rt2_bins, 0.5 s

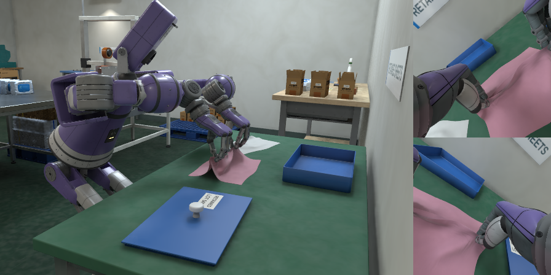R 586 -80 67, 5 0 -100, 100 4 5, 0, tips 15 31 124, 18 44 123, 4 44 124, -12 47 122. L 558 106 56, 5 0 -100, -100 -4 -5, 0, tips 16 -27 124, 19 -42 123, 5 -42 123, -12 -47 122. Base. Camera 1064 -1006 386, -48 84 -24, 86 50 3

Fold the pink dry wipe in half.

0 131 165 128 127 128 143 255 128 128 128 128 128 128 128 128 128 128 128 128 120 163 128 128 128 143 255 128 128 128 128 128 128 128 128 128 128 128 128 128 128 112
